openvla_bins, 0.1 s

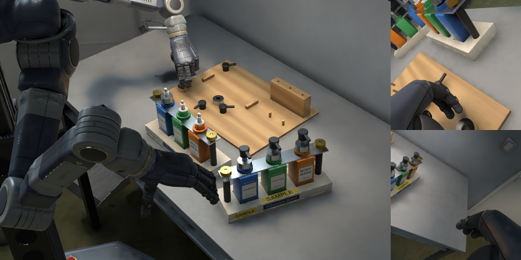R -34 125 1084, 7 77 63, 92 -29 26, 96, tips 15 -12 123, 21 106 124, 4 106 125, -13 107 122, -28 104 102. L -42 -162 1978, 7 77 63, -30 -58 75, 42, tips 15 -18 124, 24 -75 125, 6 -76 125, -10 -40 66, -21 -39 59. Base. Camera 1160, -7 -77 -63

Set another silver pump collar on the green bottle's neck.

128 128 128 128 128 128 255 128 128 128 128 128 128 128 128 128 128 128 128 128 128 128 129 131 131 128 128 128 112 128 128 128 128 128 128 128 128 128 128 128 128 128 128 128 128 128 128
